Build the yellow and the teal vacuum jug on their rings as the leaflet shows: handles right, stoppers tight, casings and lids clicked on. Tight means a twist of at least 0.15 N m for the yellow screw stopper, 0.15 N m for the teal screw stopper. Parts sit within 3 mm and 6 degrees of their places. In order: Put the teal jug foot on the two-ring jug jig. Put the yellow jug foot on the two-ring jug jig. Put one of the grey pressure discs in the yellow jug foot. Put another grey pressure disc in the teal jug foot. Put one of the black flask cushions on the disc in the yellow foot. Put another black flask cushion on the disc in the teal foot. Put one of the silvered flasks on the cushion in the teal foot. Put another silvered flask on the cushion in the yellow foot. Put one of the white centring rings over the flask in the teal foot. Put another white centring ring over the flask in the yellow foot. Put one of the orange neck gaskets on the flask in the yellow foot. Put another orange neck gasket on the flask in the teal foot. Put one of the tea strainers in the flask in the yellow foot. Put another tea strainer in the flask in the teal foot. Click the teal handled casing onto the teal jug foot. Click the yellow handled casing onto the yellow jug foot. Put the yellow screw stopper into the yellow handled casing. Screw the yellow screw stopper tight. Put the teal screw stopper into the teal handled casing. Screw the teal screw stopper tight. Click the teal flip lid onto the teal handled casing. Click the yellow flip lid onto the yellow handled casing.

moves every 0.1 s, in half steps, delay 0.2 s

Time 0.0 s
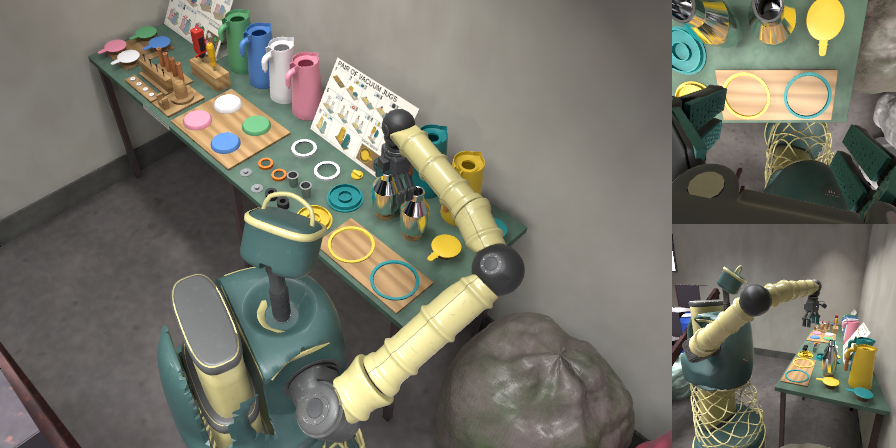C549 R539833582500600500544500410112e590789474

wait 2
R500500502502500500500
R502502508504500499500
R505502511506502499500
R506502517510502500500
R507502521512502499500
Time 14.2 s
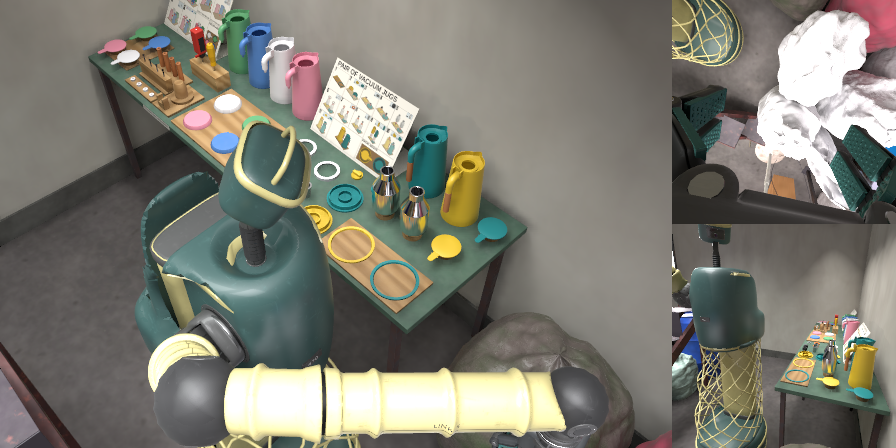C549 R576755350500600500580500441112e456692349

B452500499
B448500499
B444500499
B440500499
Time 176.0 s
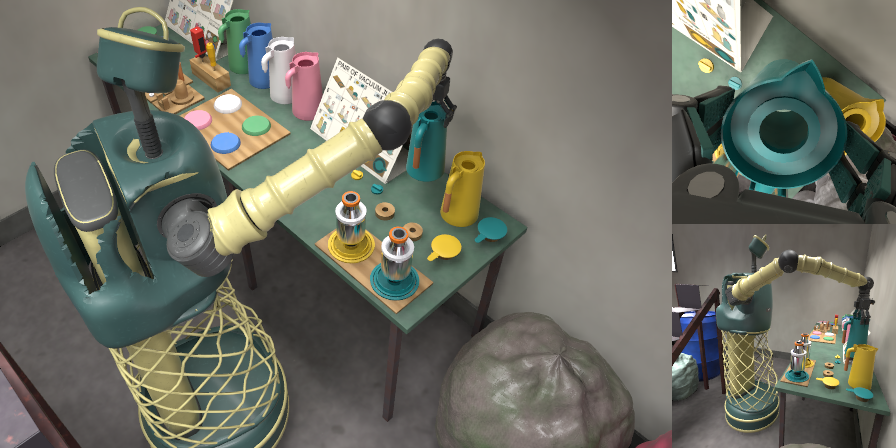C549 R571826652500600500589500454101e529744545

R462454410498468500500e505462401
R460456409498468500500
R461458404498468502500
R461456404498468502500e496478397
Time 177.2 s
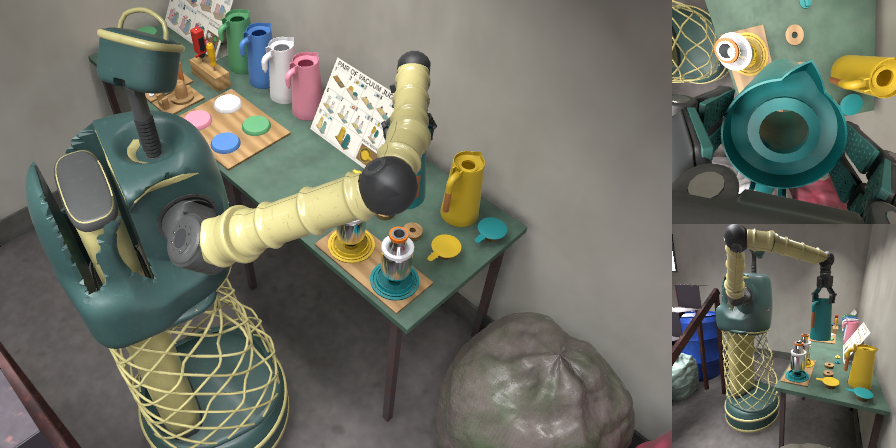C549 R546796592500600501596500528101e525725476

R459458407498466502500e473516406
R462474408498462502500e476526409
R465500414498458500500e483538414
R471526435498460500500
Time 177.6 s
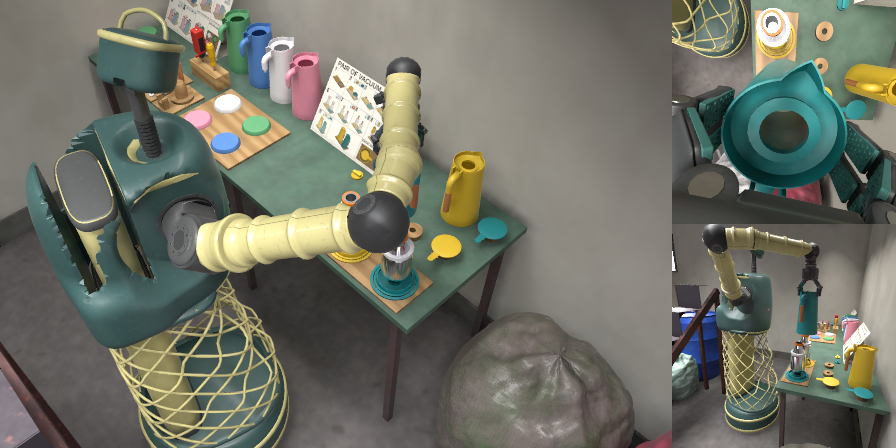C549 R538787571500600501586499551101e520727455

R484546465498468502500
R495542489498482502500
R500520498498494500500
hold
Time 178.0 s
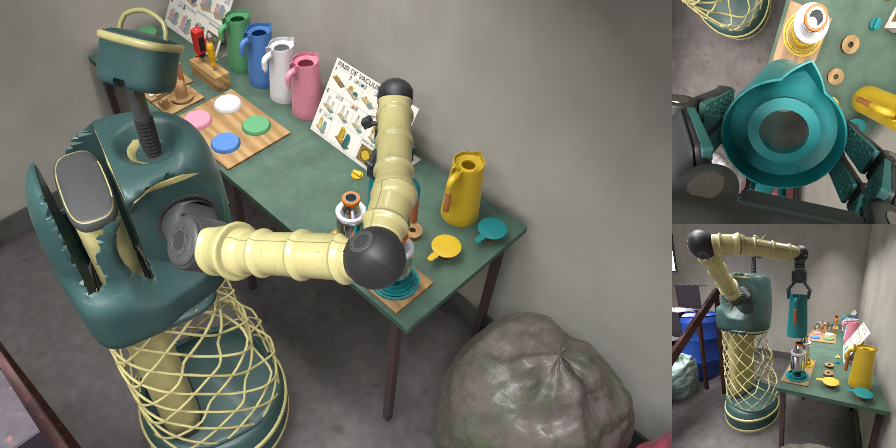C549 R533794559500600501569500572101e518735440

hold
R498498500
hold
R499500504
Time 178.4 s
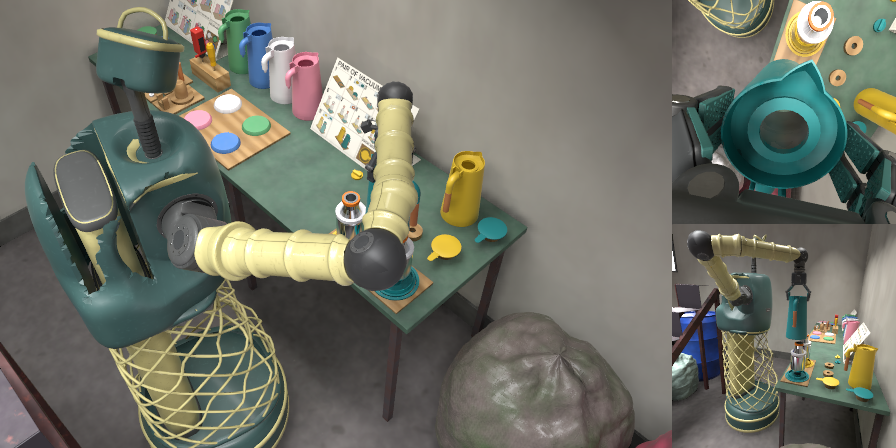C549 R533795559500600500568500573101e518736440

R497498505
hold
hold
hold
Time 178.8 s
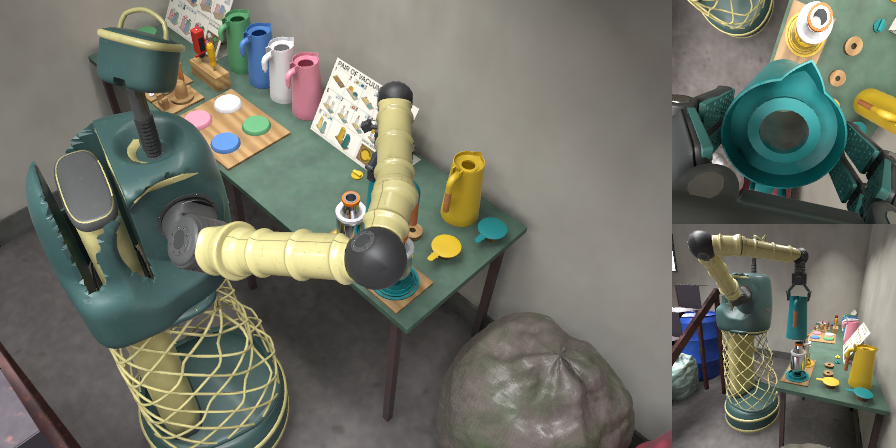C549 R533795559500600500568500573101e518736440

R526504498
R550512495
R548540496e515526501
R530570498e516532500
R512586499500500498500e516532500
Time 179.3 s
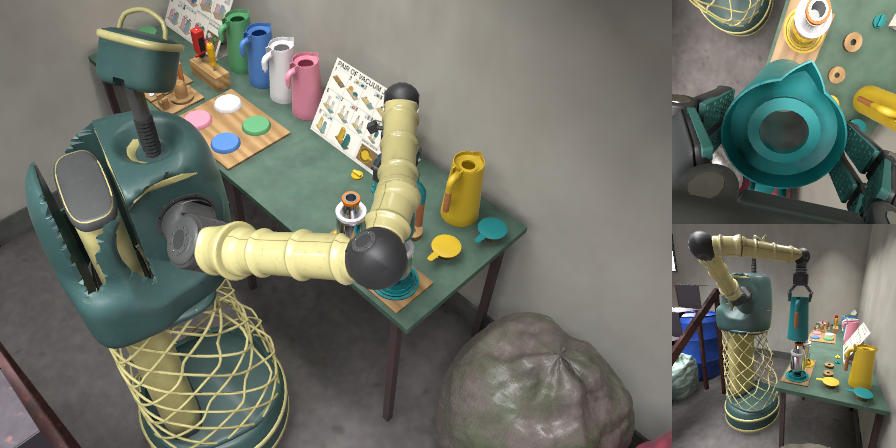C549 R538796559499600500568501573101e519737441

R502588500e516530499
R498590500e516530500
R498590500e517532502
R498590500
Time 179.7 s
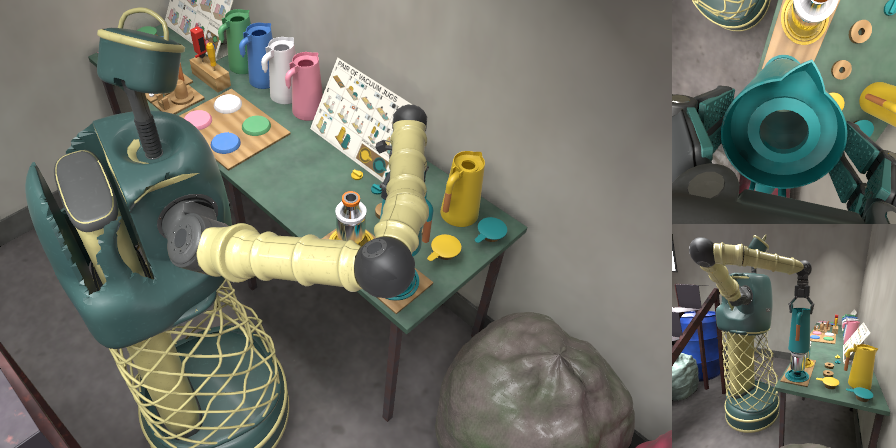C549 R542814559500600500568500573101e523744441

R498592500
R498588500e517530511
R498586500e519536512
R498574500
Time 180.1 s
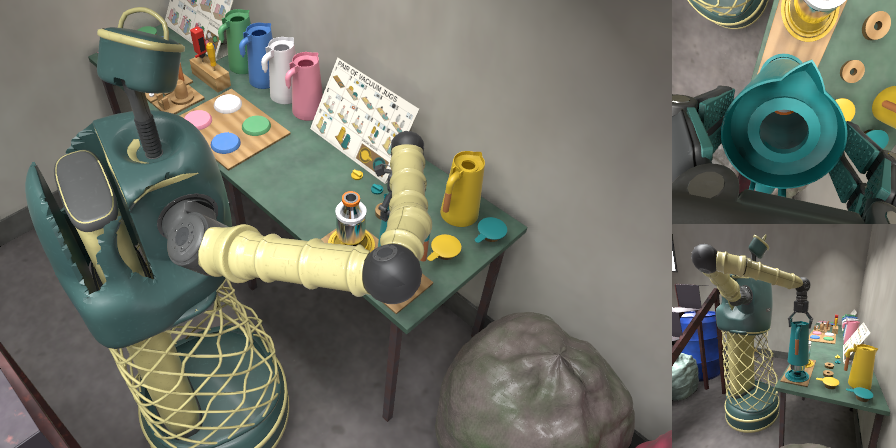C549 R542834559500600500568500573101e527751442

R498558500
R498530500
hold
hold
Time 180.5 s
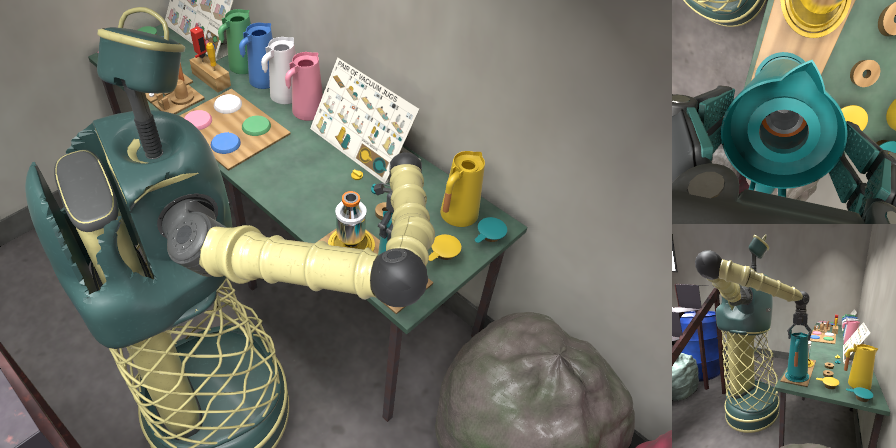C549 R542851559499600500568500573101e530757445

hold
hold
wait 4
R496506501
R493516504500502498500
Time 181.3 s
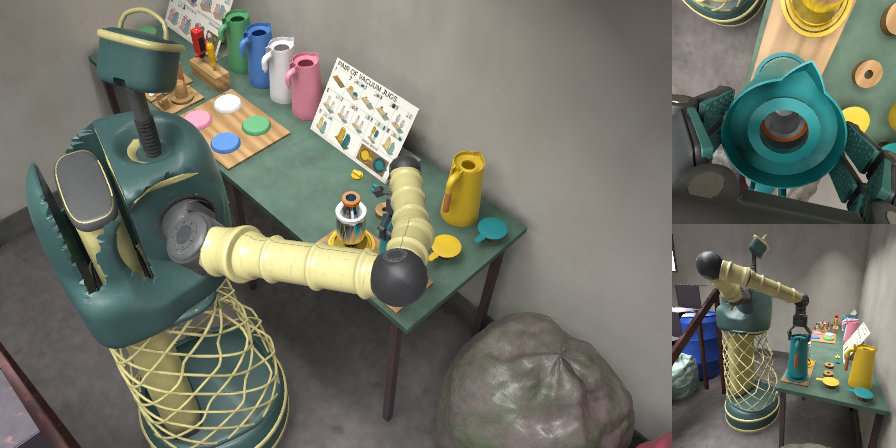C549 R542852559500600500568500573101e530757445

R495522503
R498524502
R500514500
R498506500500500500500
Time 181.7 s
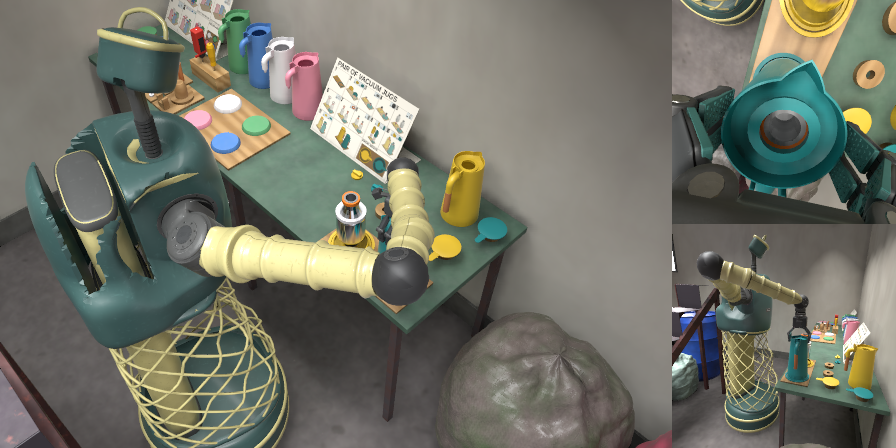C549 R541855559500600500569500573102e531758446

hold
hold
R500512498
R500516498e503516497
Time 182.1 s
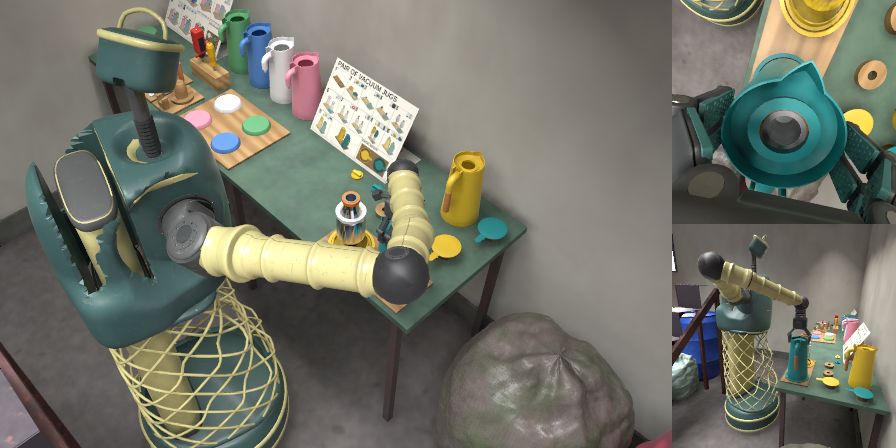C549 R541856559500600500569500573102e531758447

R498520500e504514501
R500524500
hold
hold
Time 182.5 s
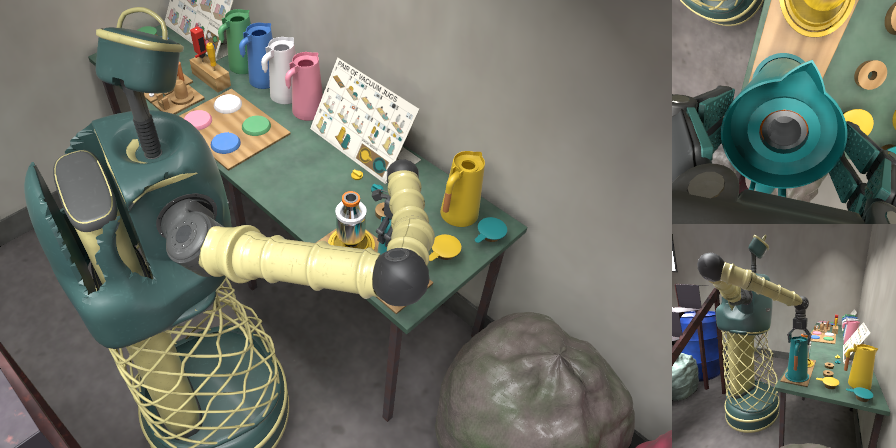C549 R541856559500600500569500572102e532759447

R496514499
R496506499
R498498498
R498492500
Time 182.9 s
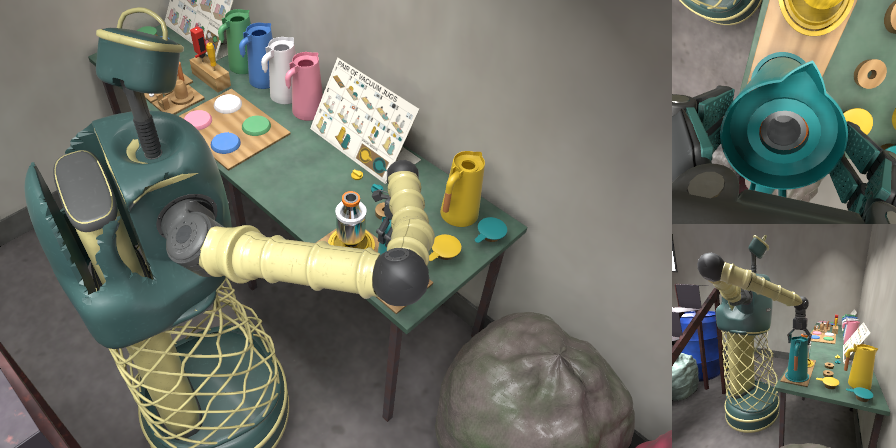C549 R542857559501600500569499572102e532759446

R498490500
hold
R498494500
hold
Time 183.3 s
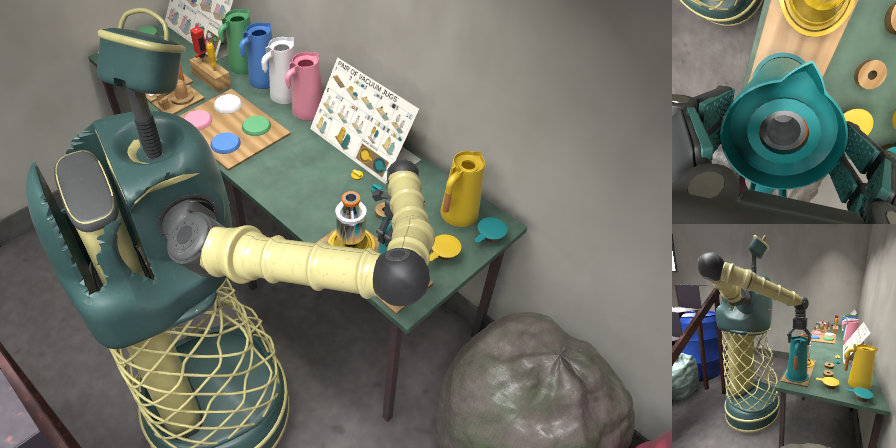C549 R541856559500600500569500573102e531758446

hold
R498500500
R498504500
hold
hold
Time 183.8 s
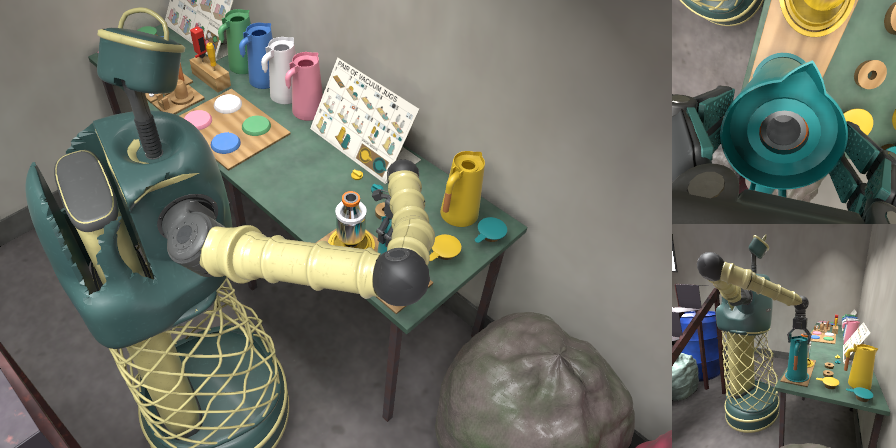C549 R541856559500600500569500572102e531758446

R498500502498500502510
hold
hold
R498500500500500500500
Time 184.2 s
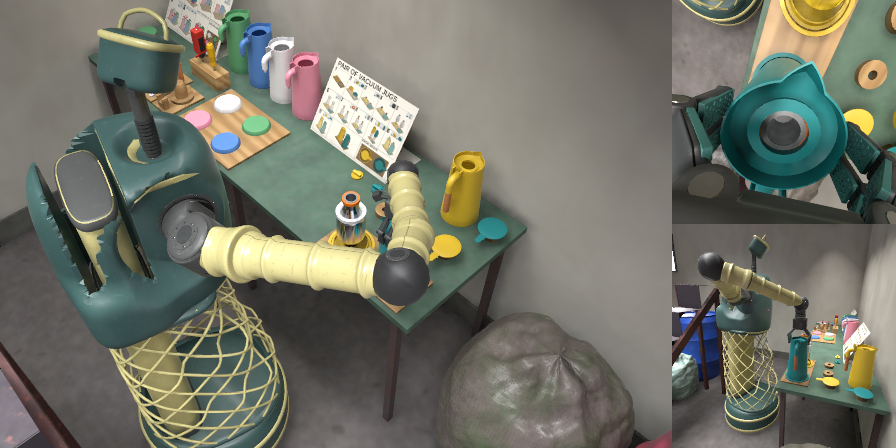C549 R541857559500600500569500573107e531758446

R498486500
R500458500e492490492
R509438512500512500500e494480501
R523434532500534500500e499466525
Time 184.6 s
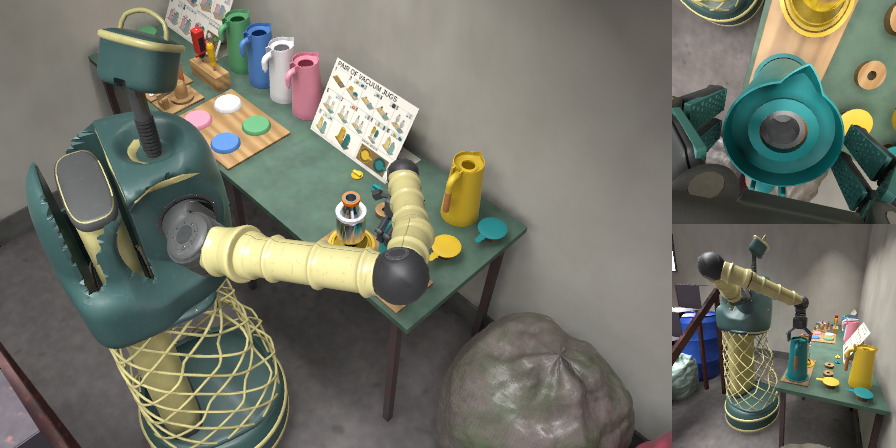C549 R541854559500600500569500573112e531758446

R543448554500546500500e510464553
R559476571500550500500e521474577
R567496582500552500500e528484590
R567504584500550500500e526490593
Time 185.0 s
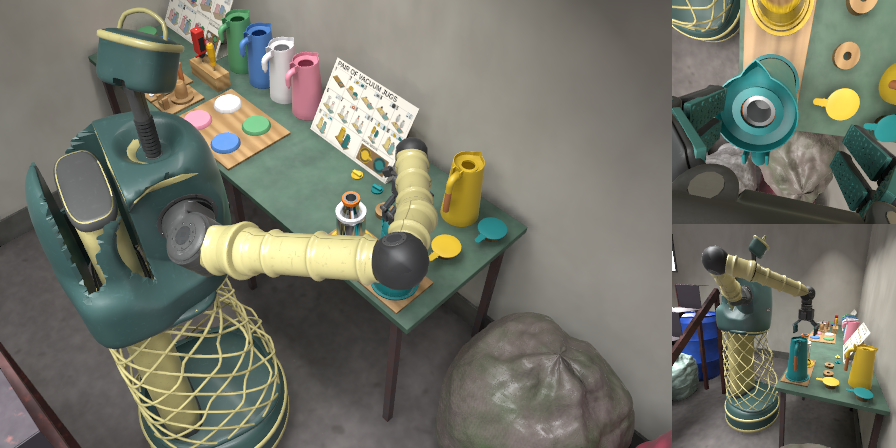C549 R548842567500600500585500552112e531752451

R567504584500548500500e525496595
R565504584502548498500e520498594
R565504584502548498500e517500595
R565504582502546498500e515504595
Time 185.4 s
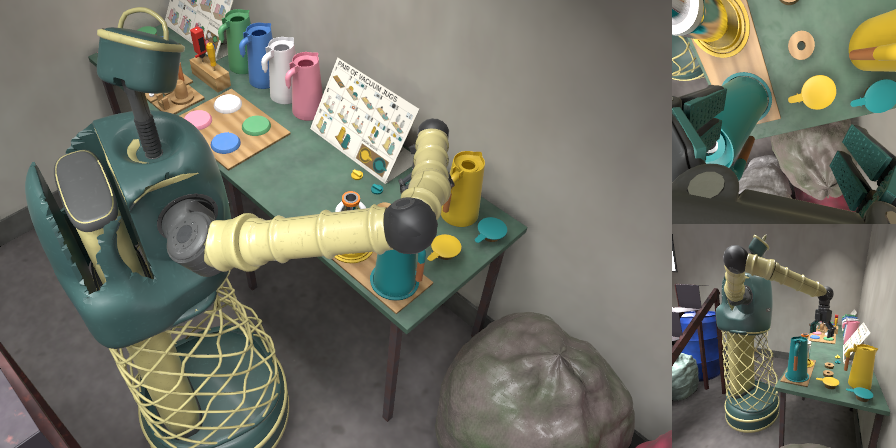C549 R563843586499600499599501516112e537749472

R567504584502548498500e513510595
R567506584502548498500e509512598
R567506584502548498500e505516599
R567504582502548498500e501518600
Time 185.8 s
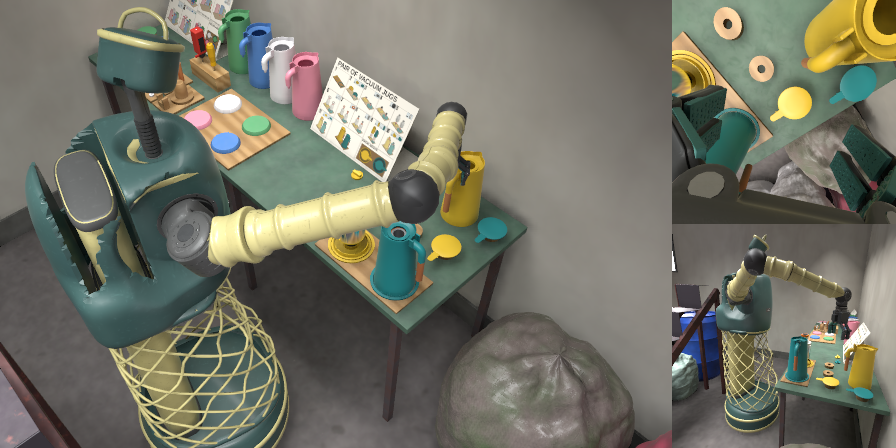C549 R578844604499600499598501479112e540750493

R567504580502548498500e499526600
R567504580502548498500e496532603
R559504571501540496500e494532593
R545504556499532496500
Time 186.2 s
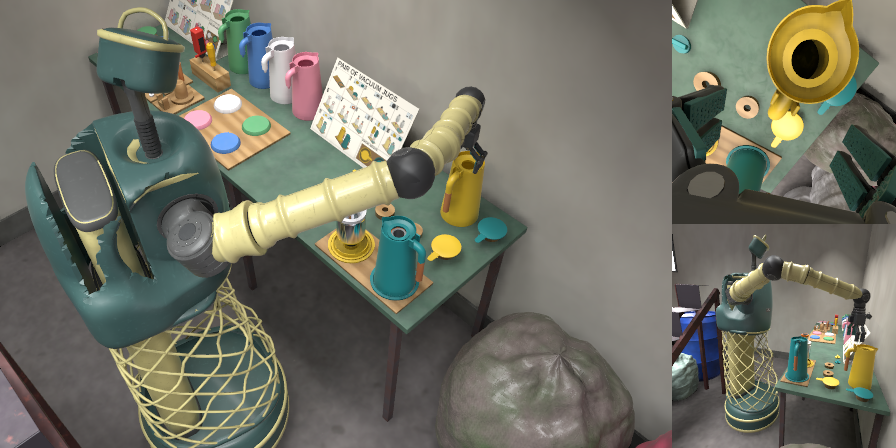C549 R593845622499600500583501444112e541755516

R528504535502522498500
R511502514
R502500502
R500498498500500498500
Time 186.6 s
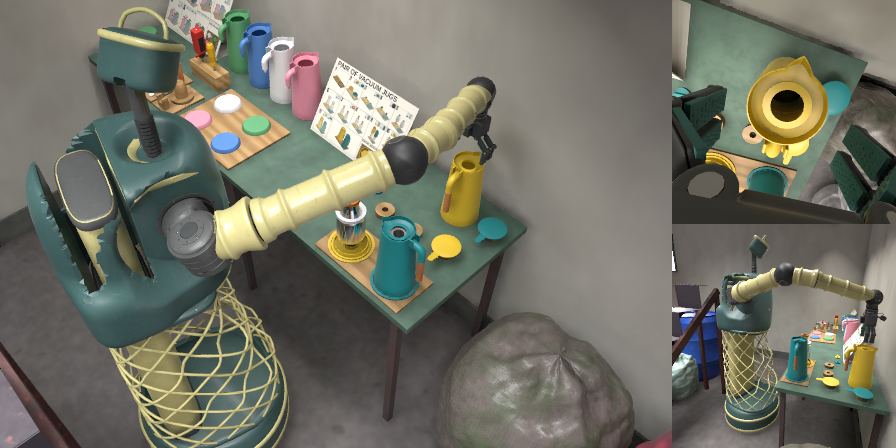C549 R602845633499600500569500428112e539761534

R500500500
R500512502
R504532501500498500500
R508548498
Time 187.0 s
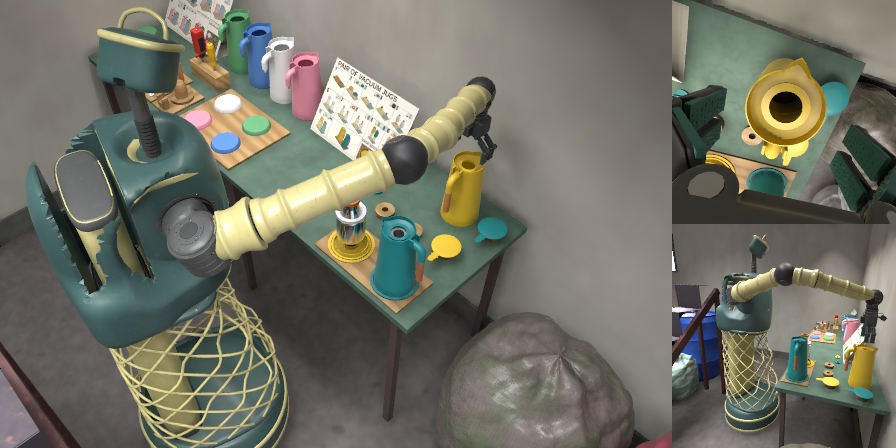C549 R602846633500600500569500428112e539761534

R506556499
R502552500e507530503
R500540500e506526501
R500524500e504516499
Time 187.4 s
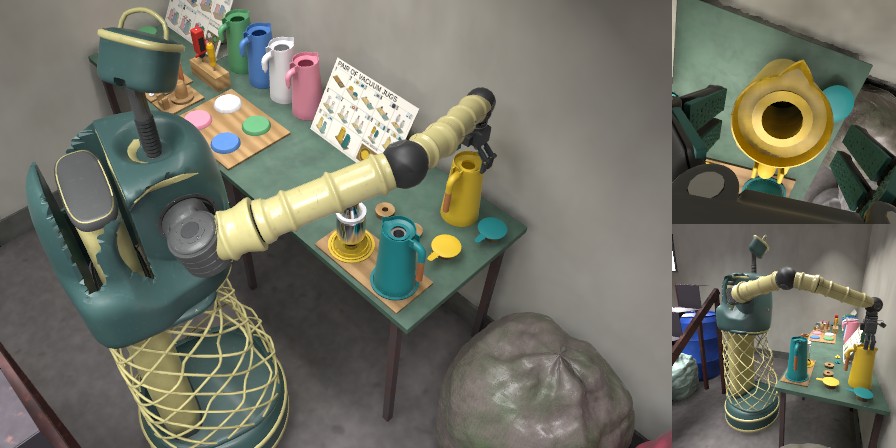C549 R603857633500600500570500428112e540766536

hold
hold
hold
hold
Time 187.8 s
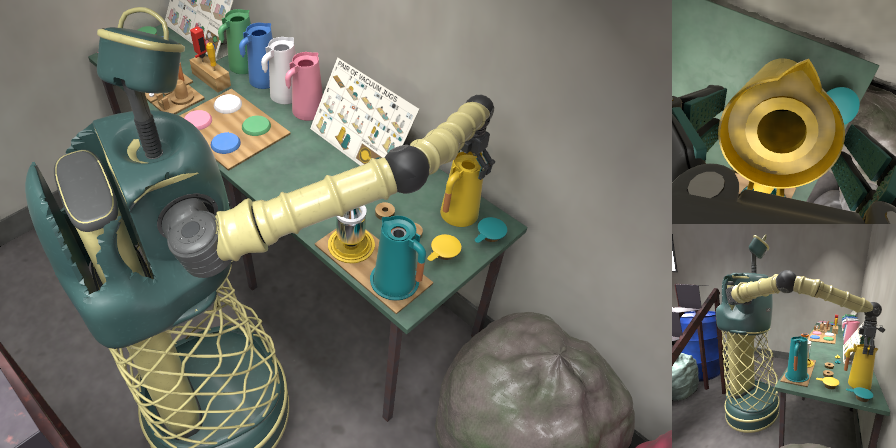C549 R603861633500600500570500428112e541770536

R500500502500498500460
R500500502500498500460
R498500500500500500460
R498500498500500500460
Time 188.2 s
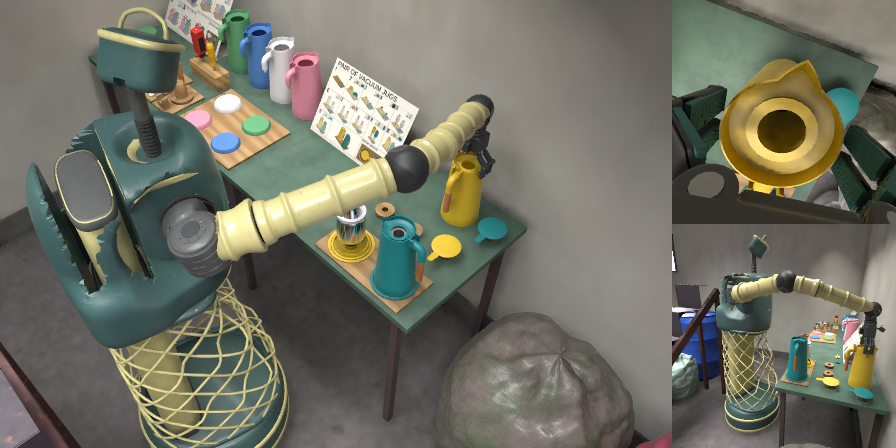C549 R603861633500600500570500429107e541770536

R498496500500500500490
R498474500500496500490
R496444499500488498490
R489416496500478498500
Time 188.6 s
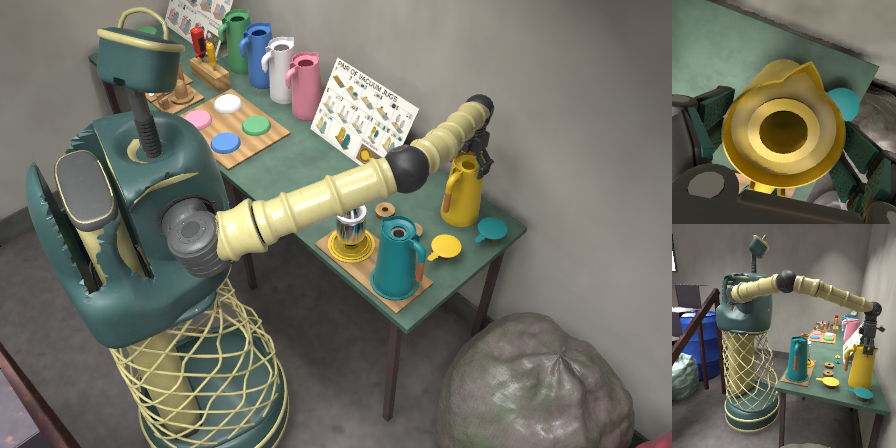C549 R603860633500600500571500429101e541770536

R480402494498472500500e493454479
R469402490498468502500
R460408486500466502500
R445414481500466500500
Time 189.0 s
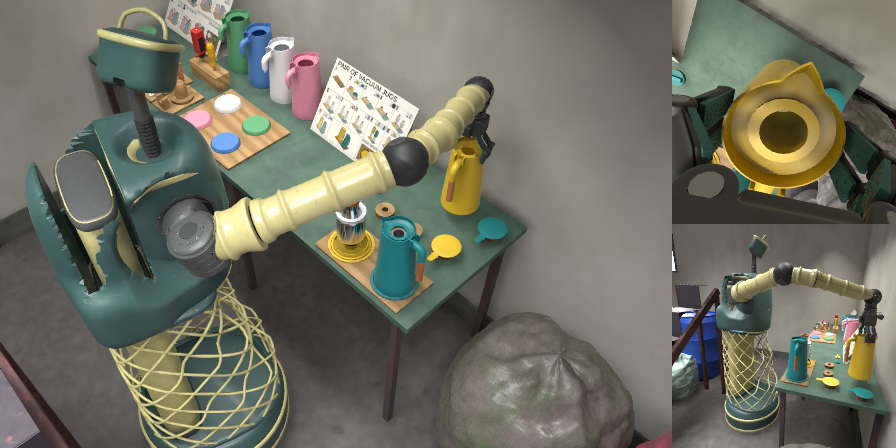C549 R600842632501600500582499443101e539761532

R431420476500466500500e492444444
R423434474498468502500e493456440
R418444471498468502500e491458441
R414452472498470502500e490460443
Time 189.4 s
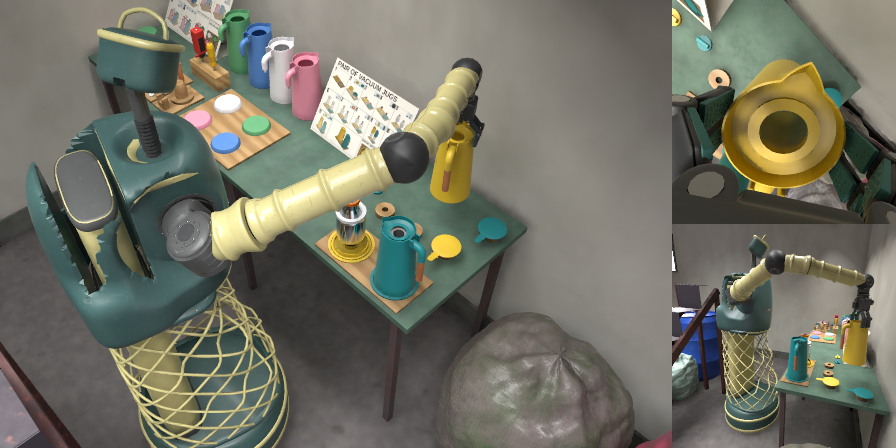C549 R587824627501600500594499467101e537748521

R409454469498470502500e488464443
R409456469498472502500e488468443
R409456467498472502500e487470448
R409458469498470502500e485470450
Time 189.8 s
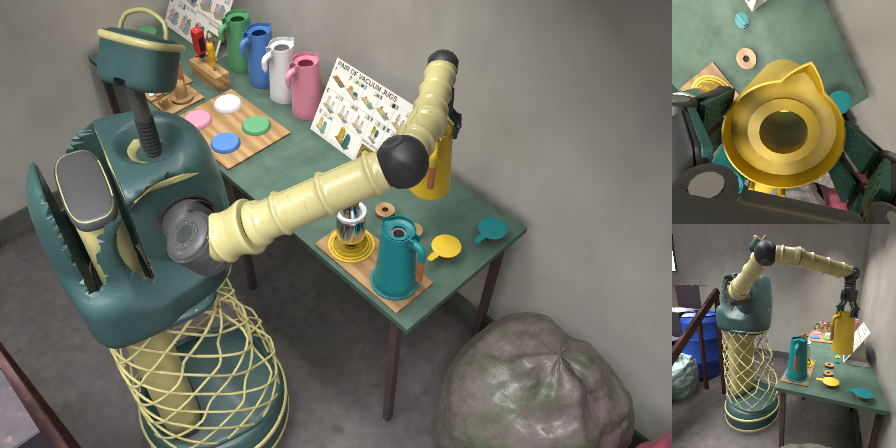C549 R568814621501600500599499490101e535738508

R408458471500470502500e486472454
R408456471498470502500e484474456
R406456471498470502500e483476461
R408456471498470502500e484478463
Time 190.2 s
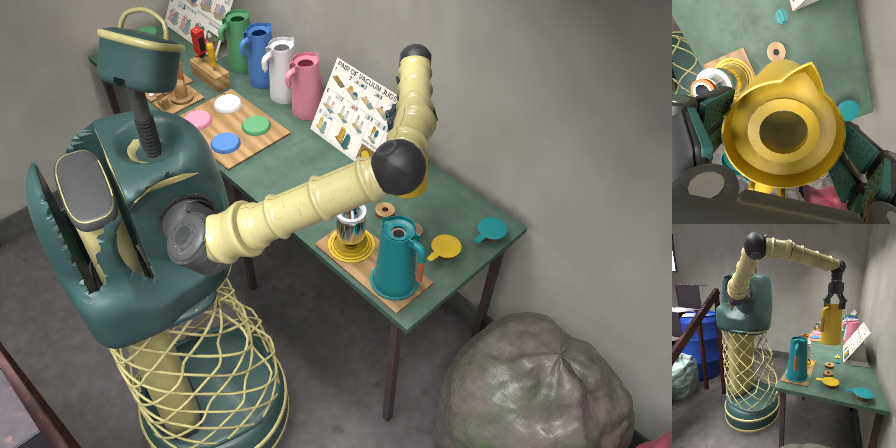C549 R548804613501600500599499512101e532731497

R409456469498472502500e484480465
R409456469500472502500e485480467
R410458471500470502500e485482468
R407458469498470500500e484482473
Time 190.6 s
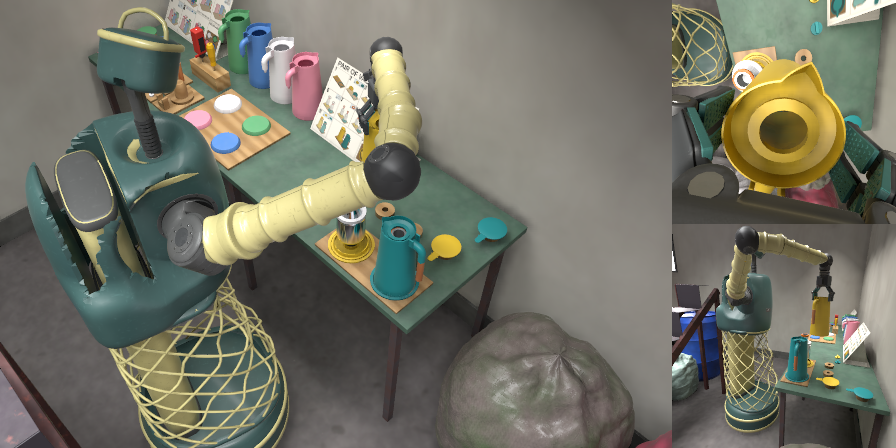C549 R528795606501600500594499534101e528726488

R405462469498468500500e485484477
R412486472498464502500e494494481
R421516474498460502500e503508487
R450540484498466502500
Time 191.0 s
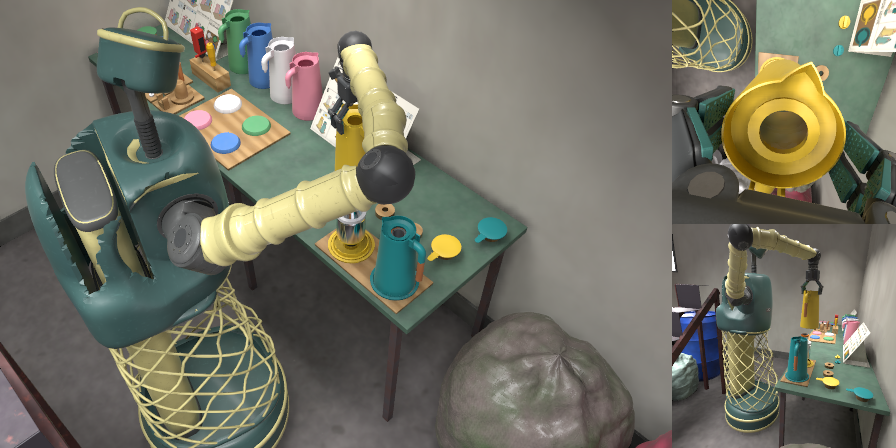C549 R508786599501600500583499556101e524722481

R480546494500478502500
R494530499500490502500
R498508500
hold
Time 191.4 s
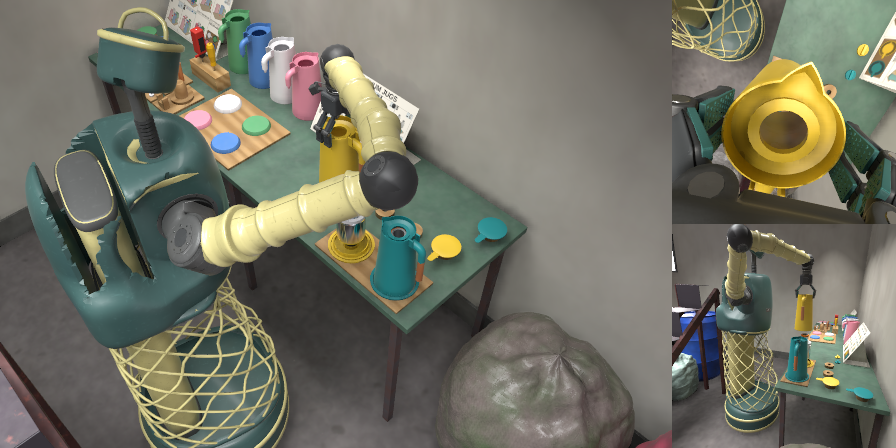C549 R500795596500600500569500572101e526725480

hold
R526504496500498500500
R550514493
R543544493e519532492
